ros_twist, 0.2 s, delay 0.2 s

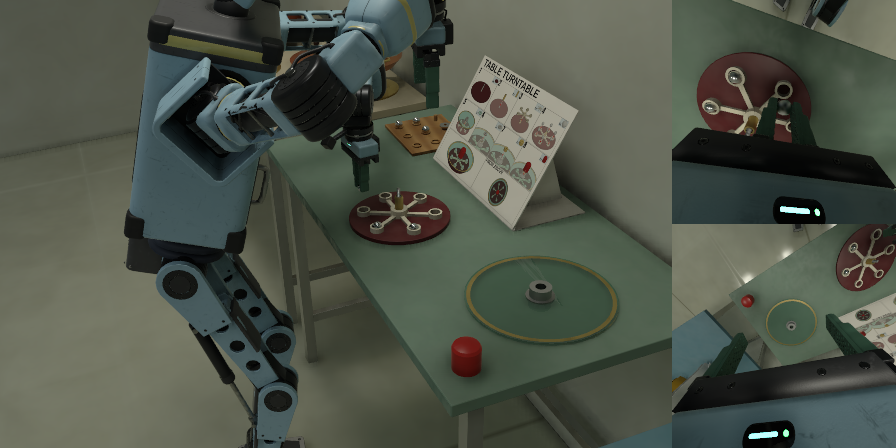R 397 -318 463, 0 0 -100, 0 100 0, 110. L 308 63 93, 0 -1 -100, -30 95 -1, 20. Base. Camera 169 -1629 976, 4 86 -50, 99 -8 -7

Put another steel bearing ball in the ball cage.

right_twist: {linear: {x: 0.000, y: 0.000, z: 0.000}, angular: {x: 0.00, y: 0.00, z: 0.00}}
right_gripper: {position: 0.110}
left_twist: {linear: {x: -0.001, y: -0.002, z: -0.095}, angular: {x: 0.00, y: 0.00, z: 0.00}}
left_gripper: {position: 0.000}
cmd_vel: {linear: {x: 0.000, y: 0.000}, angular: {z: 0.00}}
